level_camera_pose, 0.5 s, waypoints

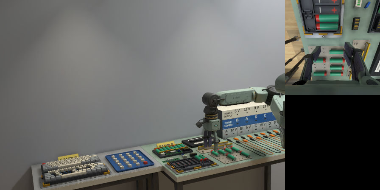R 324 587 1655, 0 100 0, -35 0 94, 69. Camera 1453, -1 18 98, 100 6 0
R581647664500600500465500594069

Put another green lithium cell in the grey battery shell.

R605649678500600500465500594069
